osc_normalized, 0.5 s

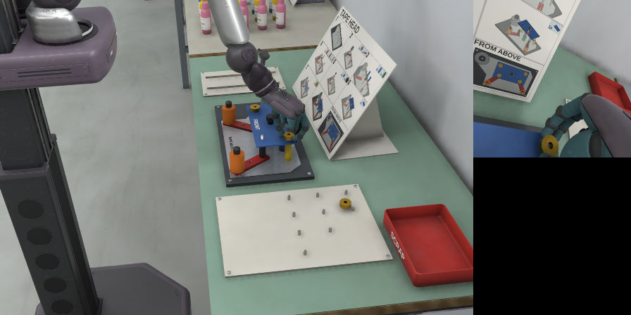R 561 -15 91, 0 0 -100, 92 -39 0, 18, tips 13 30 124, 24 61 125, 6 65 126, -10 40 60, -21 41 54. Base. Camera 330 -1175 845, 7 82 -57, 99 -11 -3

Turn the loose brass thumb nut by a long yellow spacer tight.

[-0.003, 0.006, -0.002, 0.000, 0.000, -0.927, 0.98, 0.009, -0.001, -0.002, 0.000, 0.000, 0.000, 0.000, 0.000, 0.000, 0.001, 0.008, -0.014, -0.002, 0.006, -0.015, 0.001, 0.000, -0.001]
